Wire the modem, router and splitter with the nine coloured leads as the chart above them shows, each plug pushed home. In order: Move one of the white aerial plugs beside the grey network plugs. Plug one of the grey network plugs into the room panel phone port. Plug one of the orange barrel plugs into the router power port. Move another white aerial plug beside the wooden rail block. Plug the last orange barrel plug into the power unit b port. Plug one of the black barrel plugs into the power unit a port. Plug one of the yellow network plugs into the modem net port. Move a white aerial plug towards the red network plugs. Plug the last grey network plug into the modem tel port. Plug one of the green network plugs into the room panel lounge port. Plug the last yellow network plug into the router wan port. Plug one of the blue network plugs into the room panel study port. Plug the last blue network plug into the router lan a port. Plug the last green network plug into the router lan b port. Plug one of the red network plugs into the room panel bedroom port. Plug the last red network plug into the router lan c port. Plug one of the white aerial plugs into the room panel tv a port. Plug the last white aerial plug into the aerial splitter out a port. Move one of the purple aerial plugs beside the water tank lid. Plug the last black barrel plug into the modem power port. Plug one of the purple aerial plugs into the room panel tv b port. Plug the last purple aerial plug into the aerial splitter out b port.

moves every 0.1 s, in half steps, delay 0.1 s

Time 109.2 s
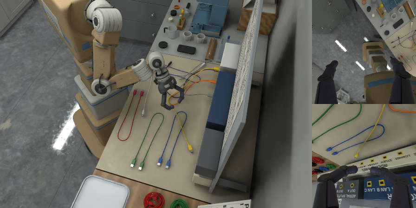C555 R511752424535584458577499564026t500478630i500521630e429731445 L445653613500600500557500418126t500575646i500426647e393597592

R431516413512544507500
R434518413510542506500
R432522412510542506500
R434526413510542503500
R436532412508542502500
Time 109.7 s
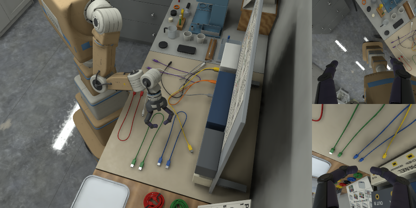C555 R493757400513590459596499530026t500478630i500521630e429733451 L445653613500600500557500418126t500575646i500426647e393597592

R438536410508540502500
R441544412506538501500
R444554415502536501500
R448560419499534502500
R453562424499534502500
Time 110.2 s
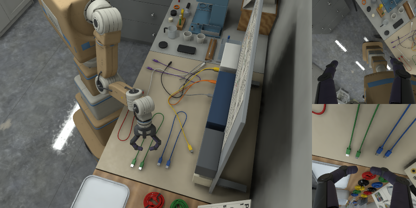C555 R476769376498593463600500494026t500478630i500521630e434733447 L445653613500600500557500418126t500575646i500426647e393597592

R463558442498534499500
R477548465498530499500
R489530487500520500500
R497512498
R499504502500502500500
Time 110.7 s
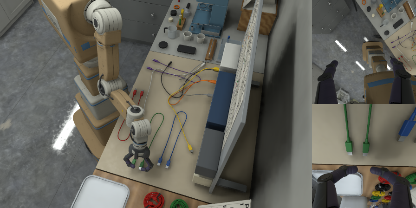C555 R468782363488593465595500468026t500478630i500521630e438731440 L445653613500600500557500418126t500575646i500426647e393597593

hold
R499498502
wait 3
R499498502
R501498503
hold
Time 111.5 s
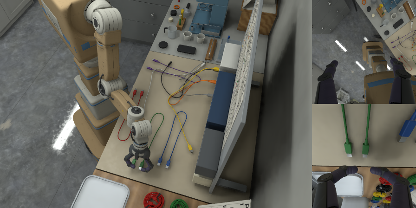C555 R468783363487593465594500467026t500478630i500521630e438731440 L445653613500600500557500418126t500575646i500426647e393597593

hold
hold
R495514492500502500500
R493530489500504500500
R494534491
R497528498
